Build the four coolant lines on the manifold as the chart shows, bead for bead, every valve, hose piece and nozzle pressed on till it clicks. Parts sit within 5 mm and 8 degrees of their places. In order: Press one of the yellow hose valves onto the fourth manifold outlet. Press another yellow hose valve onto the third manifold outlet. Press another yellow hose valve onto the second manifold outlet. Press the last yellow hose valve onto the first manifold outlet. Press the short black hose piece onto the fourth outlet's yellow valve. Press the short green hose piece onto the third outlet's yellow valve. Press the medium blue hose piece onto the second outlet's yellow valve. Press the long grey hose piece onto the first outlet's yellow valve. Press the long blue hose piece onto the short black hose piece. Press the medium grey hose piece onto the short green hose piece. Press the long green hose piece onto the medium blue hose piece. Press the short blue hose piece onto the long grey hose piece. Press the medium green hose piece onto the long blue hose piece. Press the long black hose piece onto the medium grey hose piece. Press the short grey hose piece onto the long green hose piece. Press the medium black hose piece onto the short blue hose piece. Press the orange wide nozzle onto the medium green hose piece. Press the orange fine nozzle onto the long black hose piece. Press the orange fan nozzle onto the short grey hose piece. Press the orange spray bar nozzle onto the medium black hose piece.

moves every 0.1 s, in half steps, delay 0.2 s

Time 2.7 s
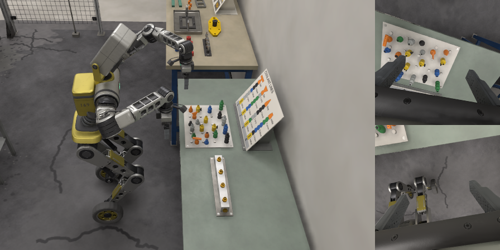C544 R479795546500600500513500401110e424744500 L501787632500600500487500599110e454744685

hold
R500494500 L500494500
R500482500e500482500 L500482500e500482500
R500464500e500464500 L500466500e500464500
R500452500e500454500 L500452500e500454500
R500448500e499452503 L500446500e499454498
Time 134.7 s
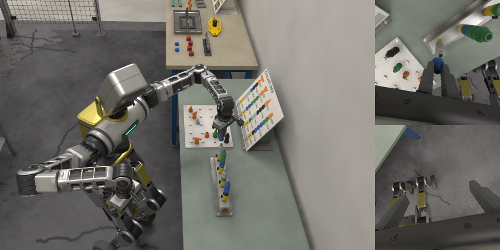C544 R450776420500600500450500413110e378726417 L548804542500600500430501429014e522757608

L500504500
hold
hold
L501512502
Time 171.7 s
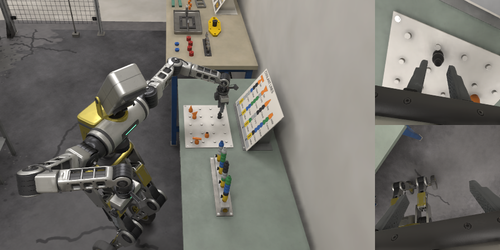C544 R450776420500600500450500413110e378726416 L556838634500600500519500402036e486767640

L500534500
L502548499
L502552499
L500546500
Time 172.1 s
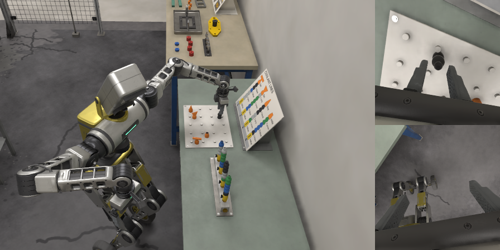C544 R450776420500600500450500413110e378726416 L556843634500600500519500402036e487767640

L500536500
L498524501
L500514500
L500506500
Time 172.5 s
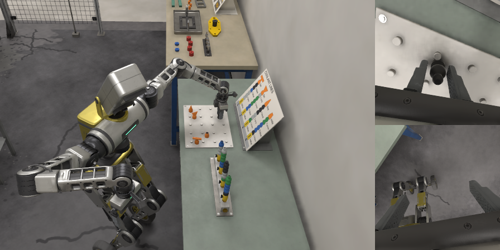C544 R450776420500600500450500413110e378726416 L556852634500600500519500402036e491767638

L500502500
hold
L500500500500500500464
hold
hold
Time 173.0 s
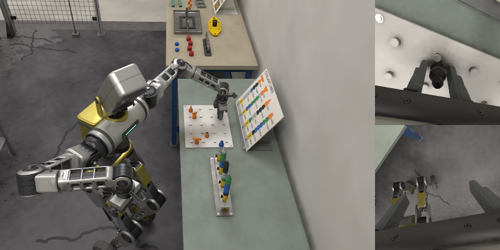C544 R450776420500600500450500413110e378726416 L556853634500600500519500402036e491767638

hold
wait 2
L500486500
L500470496
L498452477
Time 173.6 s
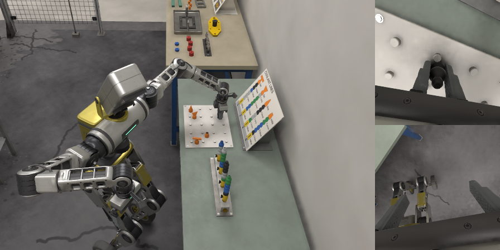C544 R450776420500600500450500413110e378726416 L556853634500600500519500402025e491767638

L497440453
L496438431e485504505
L493440415500500500500
L494444408
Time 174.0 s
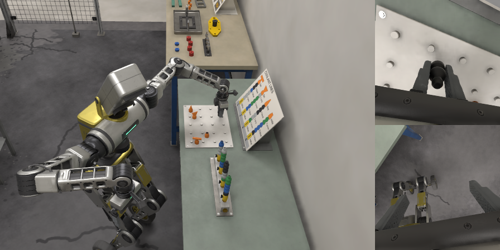C544 R450776420500600500450500413110e378726417 L556844629500600500519500402025e488767640

L493448406
L494452403
L494452403
L492452404
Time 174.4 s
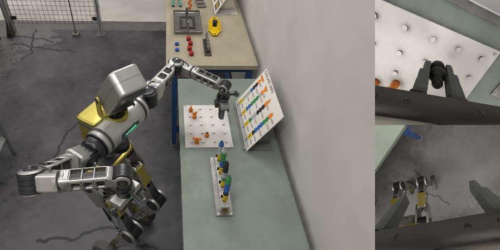C544 R450776420500600500450500413110e378726417 L554831610500600501519501402025e489767639

L492452404
L492450404
L495450405e550484465
L495452405e551478458
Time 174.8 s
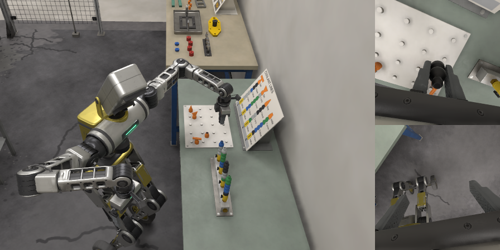C544 R450776420500600500450500413110e378726417 L552819587500600501519501402025e499765633

L494452403e553474453
L492454404
L493454406
L495462410
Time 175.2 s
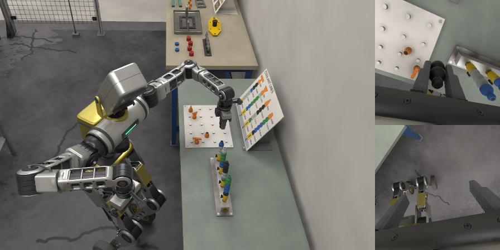C544 R450776420500600500450500414110e378726416 L551809566500600501519501402025e511760623

L494472417
L494486432
L497500446
L498510468
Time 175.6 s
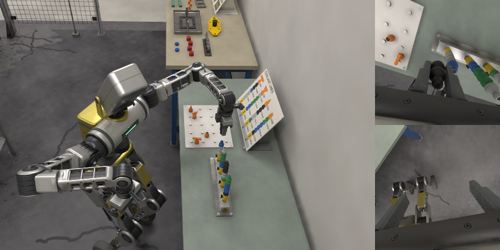C544 R450776420500600500450500413110e378726416 L549802549500600501519501402025e518757613

L498514487
L499510498
L500504500
hold
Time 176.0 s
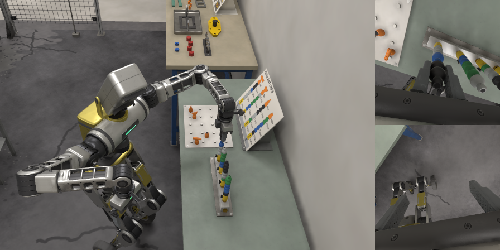C544 R450776420500600500450500413110e378726416 L548803542500600501519501402025e522756608

hold
L500512500
L500524500
L501526502
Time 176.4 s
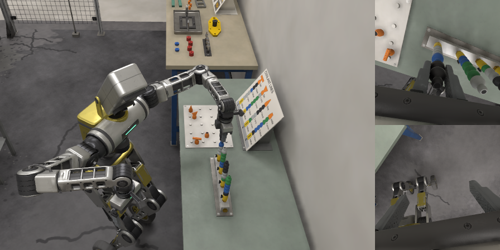C544 R450776420500600500450500413110e378726416 L548804542500600501519501402025e522756608

L501522502
L501520502
L501520502501500502500
L499524503
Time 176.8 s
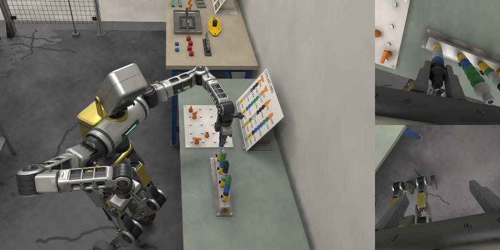C544 R450776420500600500450500413110e378726416 L548808542500600500519500402025e522758608

L500530504
L500530504
hold
hold
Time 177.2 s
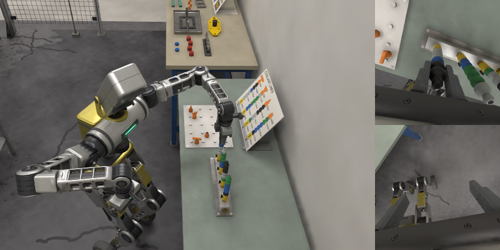C544 R450776420500600500450500413110e378726416 L548809542500600500519500402024e522758608

L501516502e500498500
L500504500502500499500e498490501
L500500500e500496500
L500498500
hold
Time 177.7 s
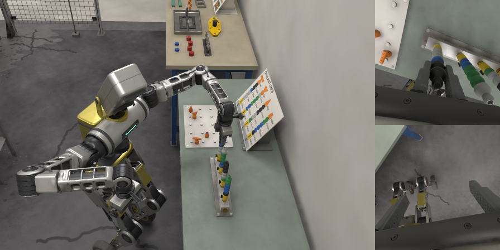C544 R450776420500600500450500413110e378726416 L548809541500600500519500402024e522757608

hold
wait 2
L502498499500500500511
L502500499
L500500500
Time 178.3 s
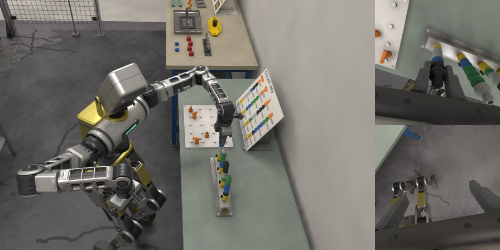C544 R450776420500600500450500413110e378726416 L548809542500600500519500402024e522757608

hold
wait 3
L500486500
L500466500
L500436500
